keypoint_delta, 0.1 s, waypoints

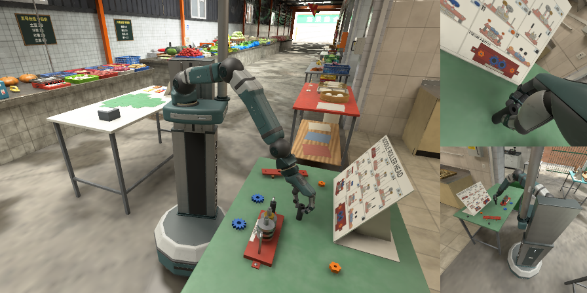R 308 594 710, 0 100 0, 67 0 -74, 15, tips 16 32 124, 23 62 125, 6 62 125. Base. Camera 652, 0 44 90, 100 -1 0

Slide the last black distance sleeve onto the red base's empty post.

R494480494510501489491500511t501511497i499494499m500493498
